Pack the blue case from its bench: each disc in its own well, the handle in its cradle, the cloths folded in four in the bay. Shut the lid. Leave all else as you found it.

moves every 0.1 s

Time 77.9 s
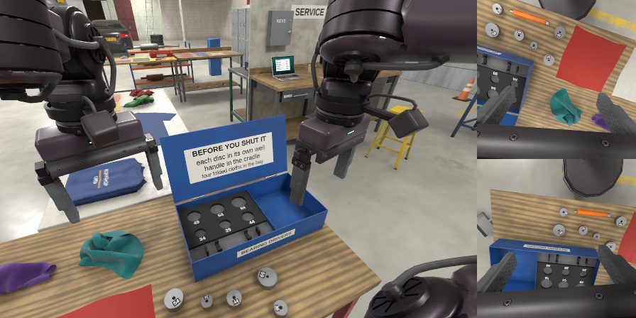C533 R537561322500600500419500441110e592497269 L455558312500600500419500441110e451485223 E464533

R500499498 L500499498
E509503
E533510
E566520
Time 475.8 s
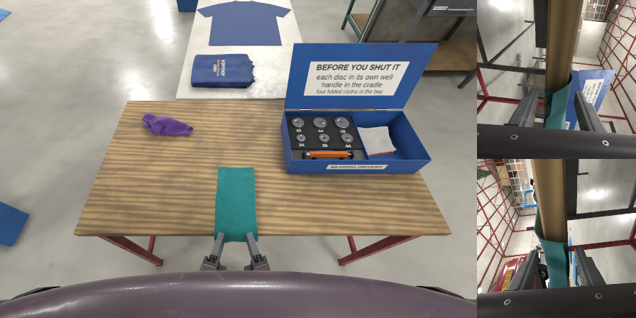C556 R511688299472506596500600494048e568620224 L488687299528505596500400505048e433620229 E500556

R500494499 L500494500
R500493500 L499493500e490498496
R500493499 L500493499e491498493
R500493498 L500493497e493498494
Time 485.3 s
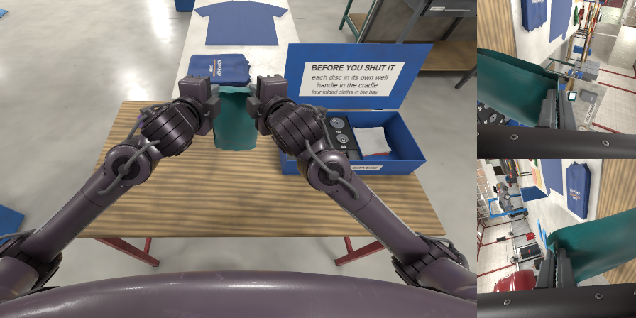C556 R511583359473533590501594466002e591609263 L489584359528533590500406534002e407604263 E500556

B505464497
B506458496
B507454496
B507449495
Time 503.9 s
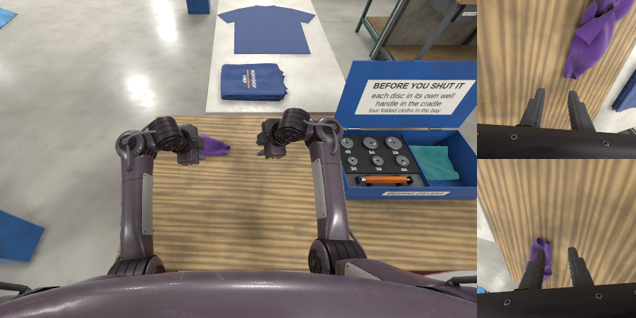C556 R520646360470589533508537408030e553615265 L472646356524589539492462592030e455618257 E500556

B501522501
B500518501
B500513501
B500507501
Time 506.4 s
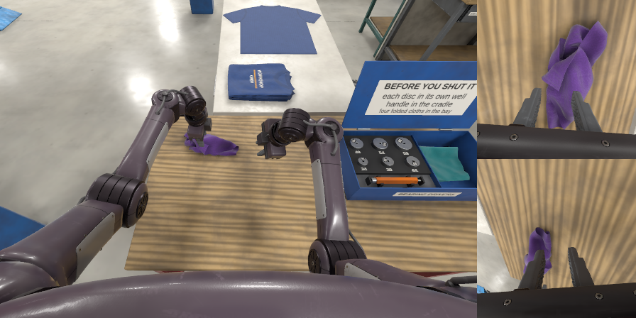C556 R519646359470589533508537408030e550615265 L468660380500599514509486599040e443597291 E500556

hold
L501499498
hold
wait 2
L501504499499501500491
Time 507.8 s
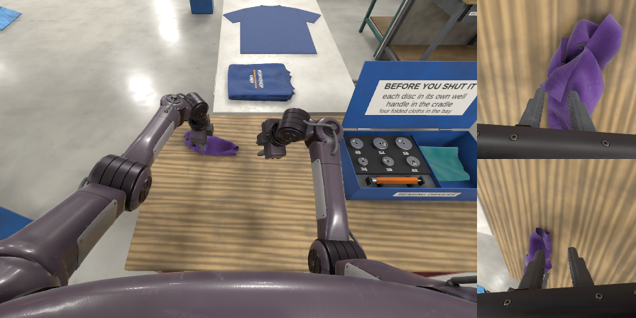C556 R519646359470589533508537408030e550615265 L468671381500600507512493599031e446590297 E500556

L500508498
L500507498
L500506497
L500503497
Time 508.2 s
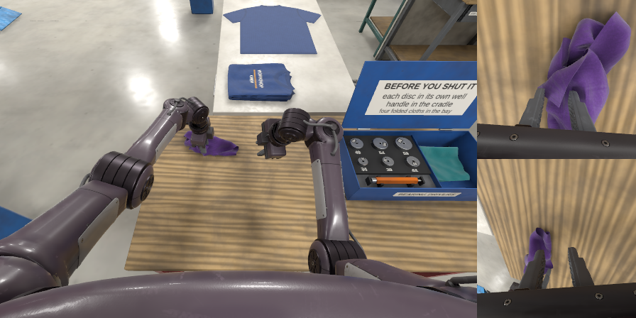C556 R519646359470589533508537408030e550615265 L468675381500600507512493599031e447588297 E500556

hold
hold
hold
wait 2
L500498496
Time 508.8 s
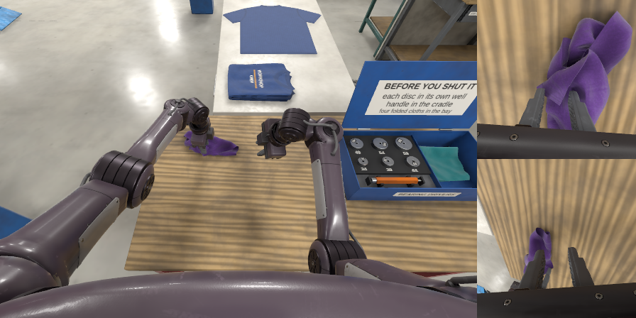C556 R519646359470589533508537408030e550615265 L468675381500600507512493599031e448588298 E500556

hold
L499498496
hold
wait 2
L501498497500500500490
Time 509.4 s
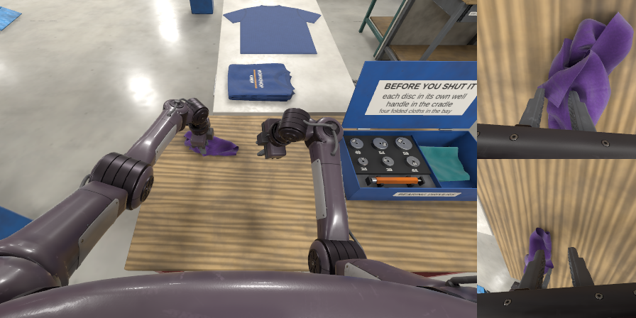C556 R519646359470589533508537408030e550615265 L468675381500600507512493599031e447589297 E500556

L501498497500500500490
L500498497500500500490
hold
hold
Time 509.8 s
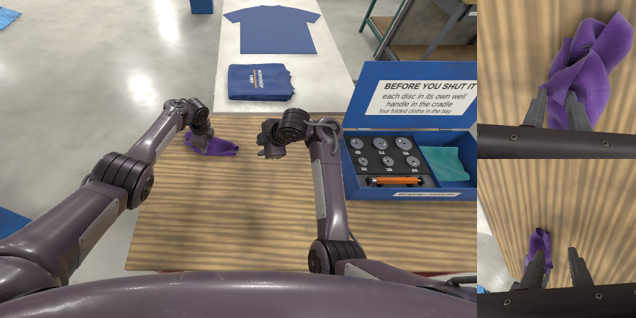C556 R519646359470589533508537408030e550615265 L468675381500600507512493599021e447589297 E500556

hold
L500498497500500500494
hold
hold
hold
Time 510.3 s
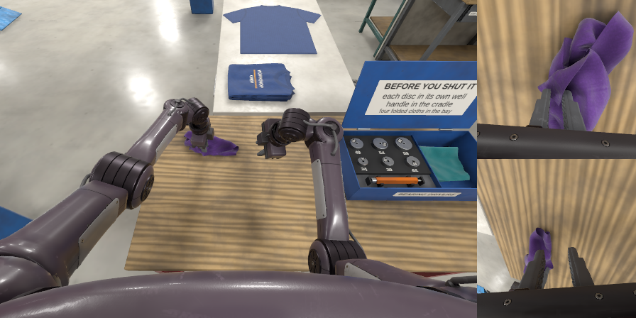C556 R519646359470589533508537408030e550615265 L468675381500600507512493599015e447589297 E500556

L500498497501500500494
hold
L499499496500500500500
hold
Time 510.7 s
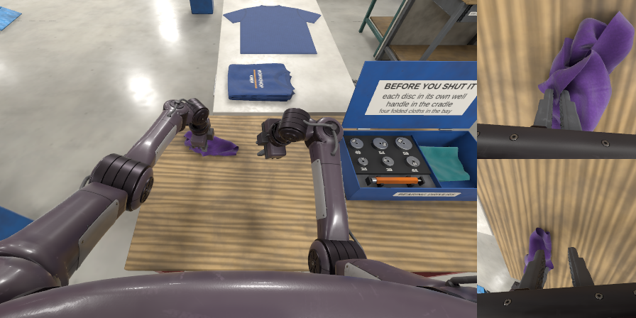C556 R519646359470589533508537408030e550615265 L468675381500600507512493599009e447589297 E500556

hold
L500497498500500500495
hold
L500498497
hold
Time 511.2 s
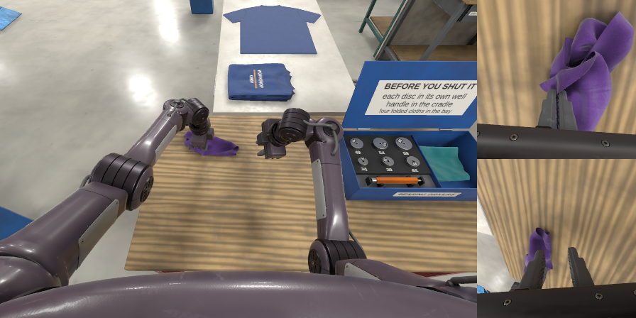C556 R519646359470589533508537408030e550615265 L468675381500600507512493599002e447589297 E500556

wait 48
L500498496
hold
hold
hold
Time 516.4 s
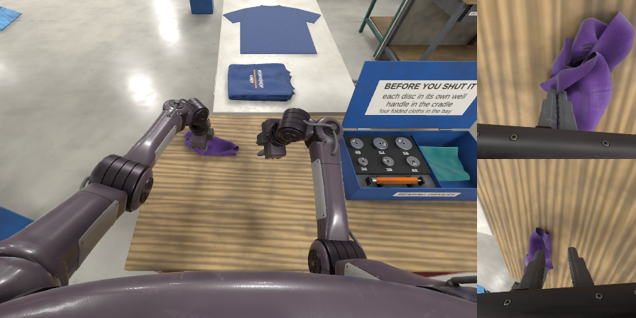C556 R519646359470589533508537408030e550615265 L468675380500600507512493599002e447590297 E500556

R504498493501503501500 L500491497502499500500
R507498488502505502500 L500483496504499499500
R509498483502507503500 L500478495504499499500
R510497481502508504500 L500476494505498499500
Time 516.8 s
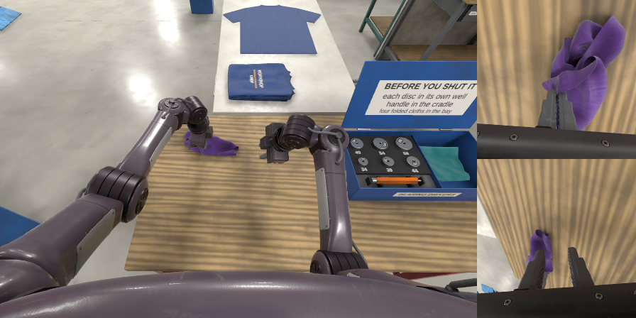C556 R522646355470588537501539408030e551618258 L468669380501599511511489599002e443595292 E500556

R511497481503508504500 L501475494505498499500
R511498481503508504500 L502476493505498498500
R511499481502508504500 L504474493508497496500
R512499481502509504500 L505472490510497494500
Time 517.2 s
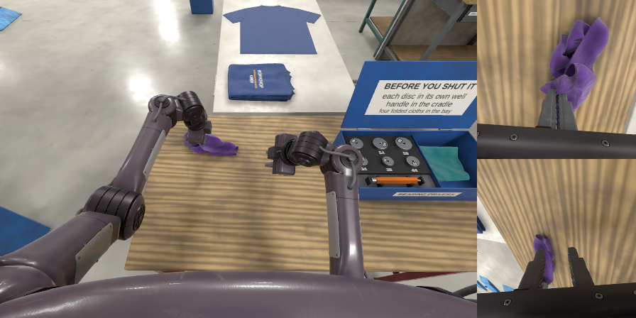C556 R527645347469584544487542410030e554621246 L469658378504598522507478597002e441603285 E500556

R511498481503509504500 L507470488511497492500
R511497481503508504500 L507468486512496492500
R511498481502508504500 L507467485512496492500
R511498481502509504500 L508467486512496492500
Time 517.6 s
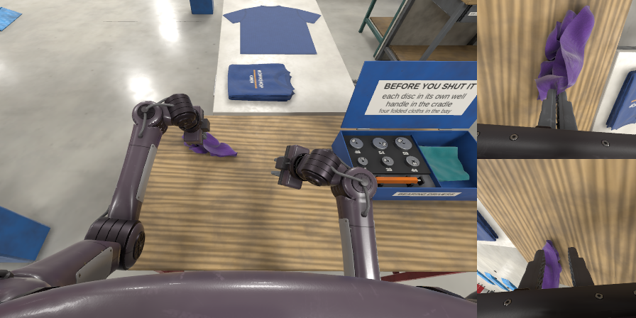C556 R532645340471581551472544415030e559622232 L472644372513591539498461592002e441612273 E500556

R509498481503509504500 L508468487512496492500
R507498481503508505510e512494465 L508467487512496492500
R504497482503506508500 L508466486512498493500e499509478
R500497486502504510500 L509466485512501495500
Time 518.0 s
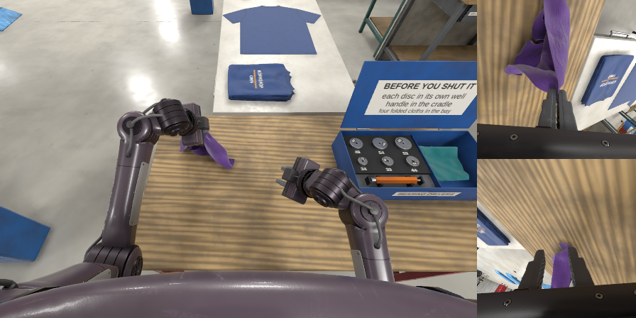C556 R535644332470576558458544421030e563619217 L475630367521580556488445583002e440617262 E500556

R496497488502503513500 L510465485512504498500
R495497489502502516500 L510465486512506500500
R494497488501501517500 L511465485511507500500
R493497487501501516500 L512464484511507500500
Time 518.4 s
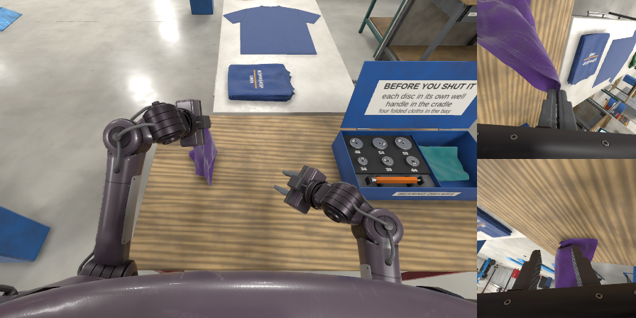C556 R533642327456566561447536423040e559617211 L480614361527568568493431572002e439618257 E500556

R493496487502502516500 L512464484512507500500
R493495488502502517500e489495489 L511464484512507500500
R492495488502501517500e489496491 L511464484512507500500
R492496488502501516500 L511463485512507501500
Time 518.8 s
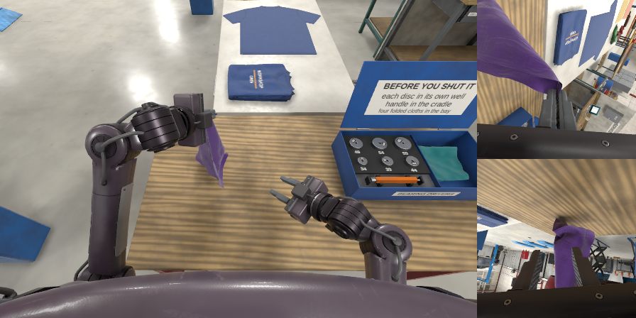C556 R530641322443551564437523426040e554615205 L485598354534555576500419559002e437619255 E500556

R493496489502501515500 L511464485511507501500e506500502
R494496489501501514500 L511465485511507500500e508500503
R496497491501501511500 L509472487509506500500
R497497494501501508500 L506479490507504500500
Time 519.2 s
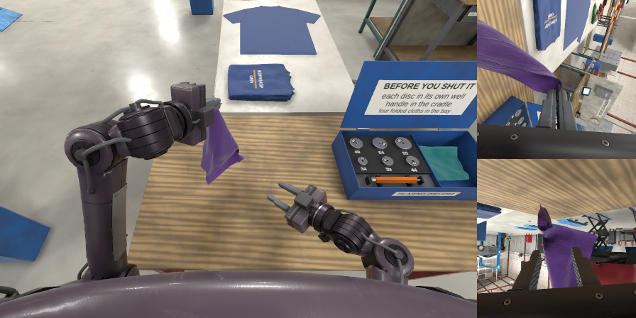C556 R527639318435538566432511427040e551613201 L489584348542543580506411545002e440619256 E500556

R498498497 L503488494
R499499498500500502500
hold
hold
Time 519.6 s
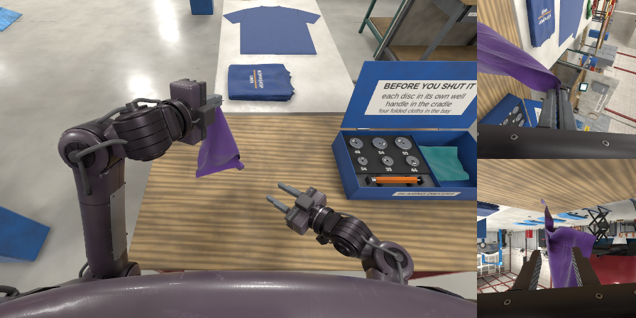C556 R527639317434534566431508428040e550612201 L490581347543541581506410542002e440619256 E500556

R500500499
hold
hold
hold
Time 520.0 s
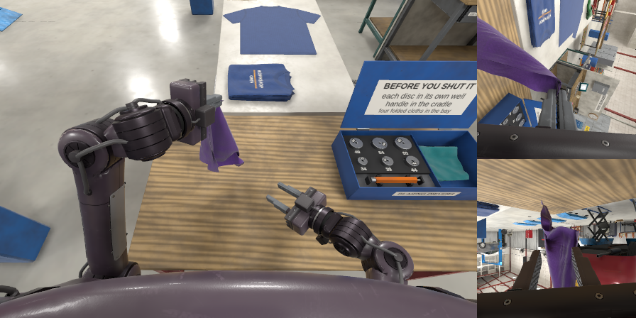C556 R527639317434534566431508428040e550612201 L490581347543541581507410542002e440619256 E500556

hold
R500500500 L499500500
L499500501
hold
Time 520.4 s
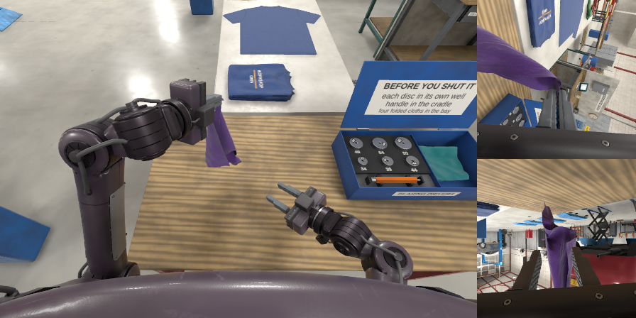C556 R527639317434534566431508428040e550613201 L490582347543541581507410542002e440619256 E500556

R499500499
hold
hold
hold
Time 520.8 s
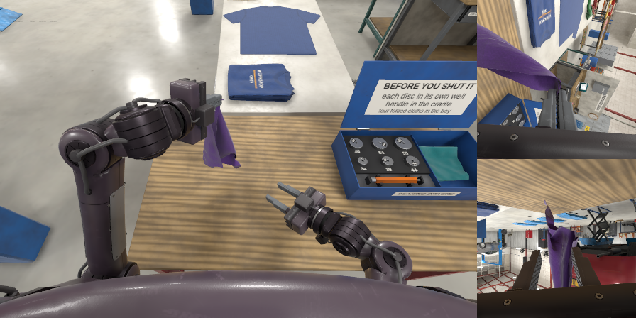C556 R526639317434534566431508428040e550613201 L490582347543541581507410542002e440619256 E500556

hold
hold
hold
hold
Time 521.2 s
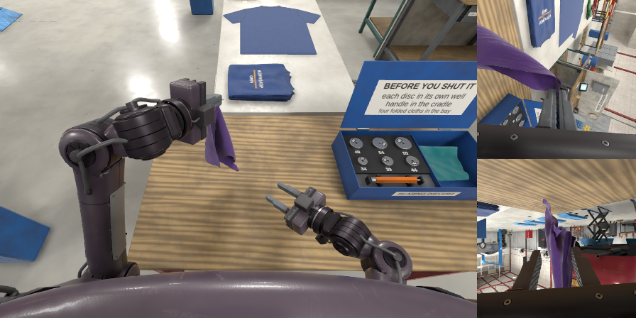C556 R526639317434534566431508428040e550613201 L490582347543541581507410542002e440619256 E500556

hold
hold
hold
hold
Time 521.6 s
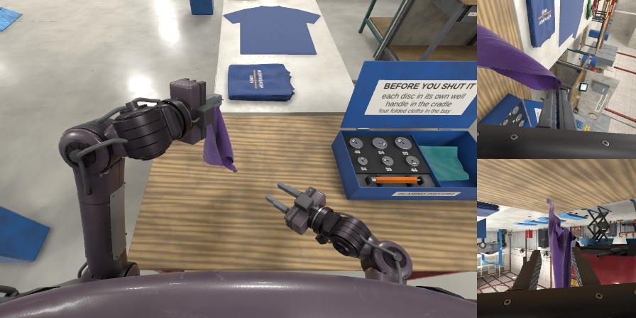C556 R526639317434534566431508428040e550613201 L490582347543541581507410542002e440619256 E500556

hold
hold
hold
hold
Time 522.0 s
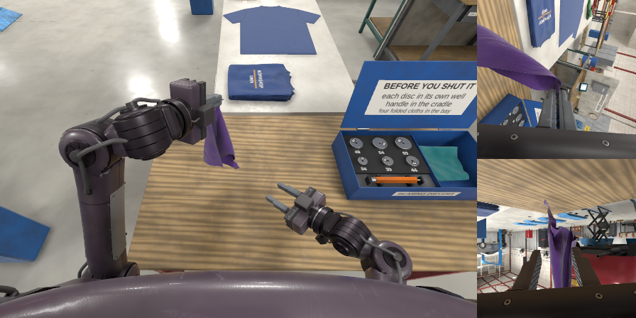C556 R526639317434534566431508428040e550613201 L490582347543541581507410542002e440619256 E500556

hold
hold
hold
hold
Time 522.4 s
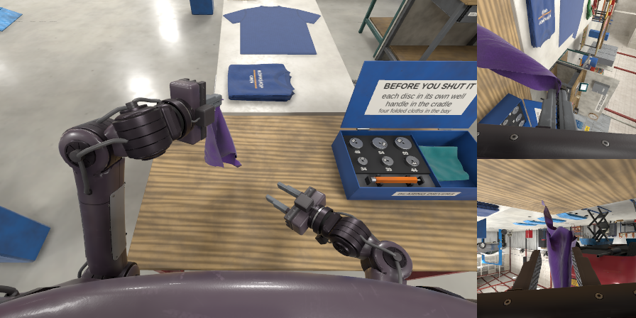C556 R526639317434534566431508428040e550613201 L490582347543541581507410542002e440619256 E500556

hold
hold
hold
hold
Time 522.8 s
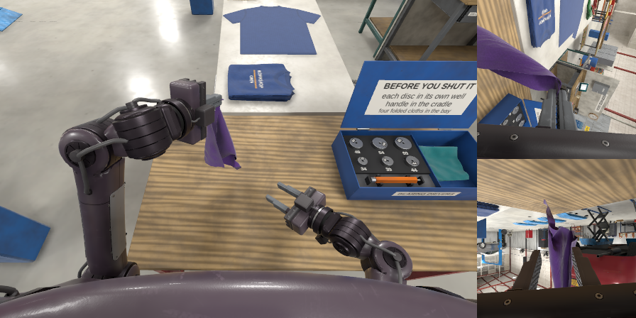C556 R526639317434534566431508428040e550613201 L490582347543541581507410542002e440619256 E500556

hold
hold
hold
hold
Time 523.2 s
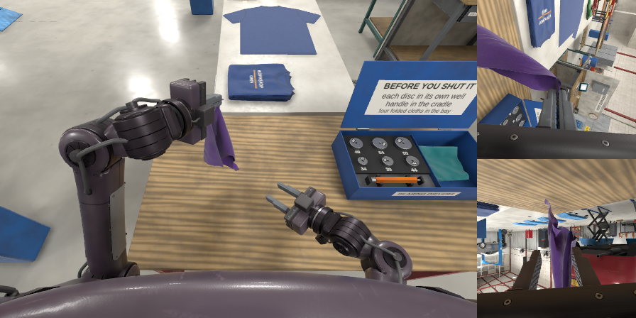C556 R526639317434534566431508428040e550613201 L490582347543541581507410542002e440619256 E500556

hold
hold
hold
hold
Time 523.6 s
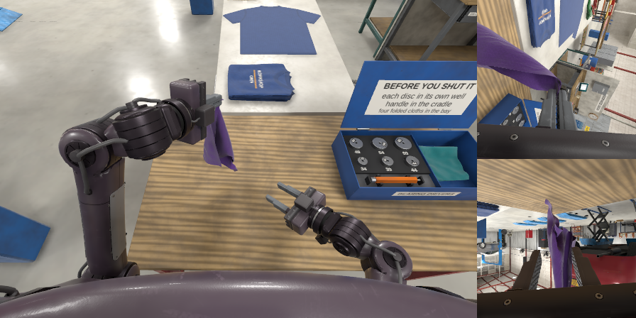C556 R526639317434534566431508428040e550613201 L490582347543541581507410542002e440619256 E500556

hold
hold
R494500503501499501490
R487500507502498502500
R483500509502497504500
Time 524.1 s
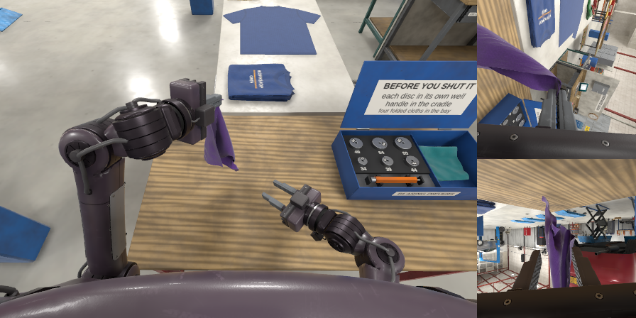C556 R523639320431532566433507426040e550613203 L490582347543541581507410542002e440619257 E500556

R482501509501497504500
R481501510501497504500
R481501510501497504500
R481501510502497504500
